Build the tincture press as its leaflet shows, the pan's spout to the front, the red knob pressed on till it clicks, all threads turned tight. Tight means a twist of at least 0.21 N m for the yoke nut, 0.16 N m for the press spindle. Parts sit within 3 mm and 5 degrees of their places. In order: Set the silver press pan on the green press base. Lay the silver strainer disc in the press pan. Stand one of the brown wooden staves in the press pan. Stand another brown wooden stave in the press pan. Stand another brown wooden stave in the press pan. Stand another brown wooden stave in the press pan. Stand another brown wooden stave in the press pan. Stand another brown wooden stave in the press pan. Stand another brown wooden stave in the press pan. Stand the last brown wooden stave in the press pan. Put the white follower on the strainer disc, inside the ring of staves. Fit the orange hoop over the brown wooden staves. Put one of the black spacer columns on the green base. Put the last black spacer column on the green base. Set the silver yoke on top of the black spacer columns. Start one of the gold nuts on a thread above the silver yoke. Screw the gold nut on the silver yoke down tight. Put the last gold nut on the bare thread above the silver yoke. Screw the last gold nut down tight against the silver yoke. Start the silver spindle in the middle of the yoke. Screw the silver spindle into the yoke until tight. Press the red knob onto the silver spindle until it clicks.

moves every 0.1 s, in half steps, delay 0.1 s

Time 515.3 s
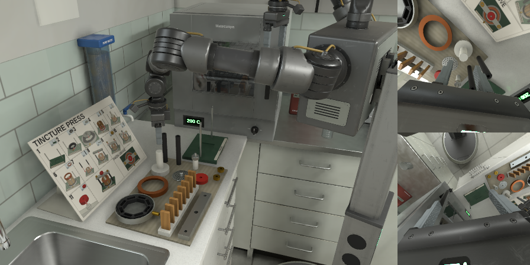C527 R568573546500600500440500420110e608495597 L462652516500600500485500599047e483555467

L454546402500478500500
L456546401500480500500
L458546401500480500500
L458546401500478500500
L459546400500478500500
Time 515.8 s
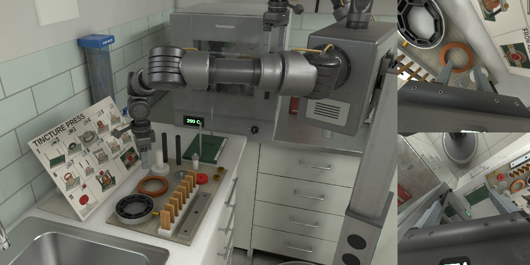C527 R568573546500600500440500420110e608495597 L451664492500600500467500595047e481563449

L465542409498482501500
L471536421498484501500
L476528441501488502500
L484518455501490502500
L490510474
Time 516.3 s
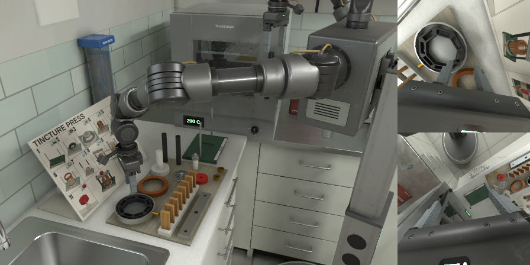C527 R568573546500600500440500420110e608495597 L443673472500600500454500589047e482570438

hold
hold
hold
hold
hold
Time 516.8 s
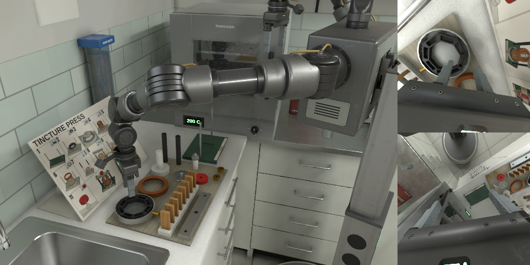C527 R568573546500600500440500420110e608495597 L442674470500600500453500588047e482571436

L503510501500504500500
L505522502500508500500
L505536502500508500500
L501540504
L501538502
L501530502
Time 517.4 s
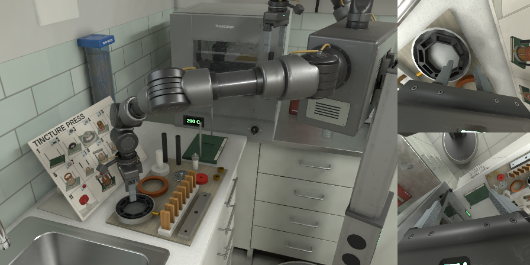C527 R568573546500600500440500420110e608495597 L443680470500600500457500590047e482574438

L500516500500500500500
hold
hold
hold
L500500500500500500460
L500500500500500500460
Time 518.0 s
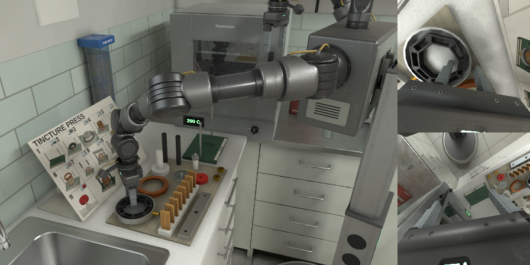C527 R568573546500600500440500420110e608495597 L443684471500600500457500590047e482577440

L500500500500500500460
L500500500500500500460
L500500500500500500472
hold
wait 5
L501476502
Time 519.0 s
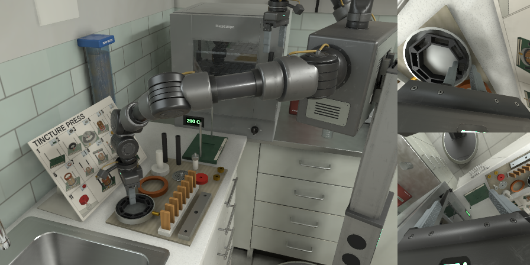C527 R568573546500600500440500420110e608495597 L443684471500600500457500590027e482577440

L504452505
L513432523
L527430545
L541432572
L550440586
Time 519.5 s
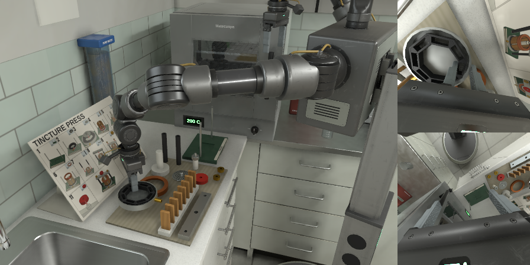C527 R568573545500600500440500420110e608495597 L446672476500600501457499590027e482570438

L554446595
L554448595499498498500
L554448595e497470556
L554446595e499468566
L555446593498500501500e501468568
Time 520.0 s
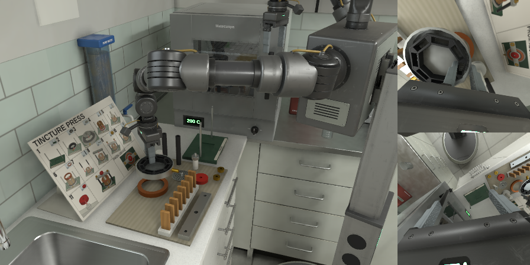C527 R568573546500600500440500420110e608495596 L459659499500600501456499590027e481563447

L556444597e504472575
L555450593e508474574
L553446594e512466579
L555450593499498498500e518456585
L555450593e523454587
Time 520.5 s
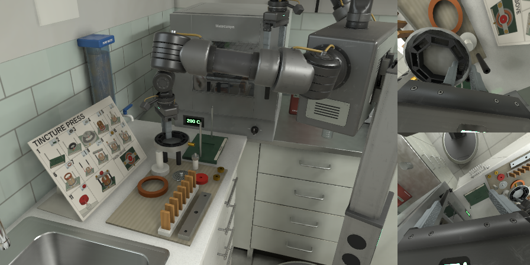C527 R568573546500600500440500420110e608495597 L472647522500600500456500590027e482556464

L554454595e528462590
L557460598
L558476600
L558488602e542492599
L559496604500498500500e553488606
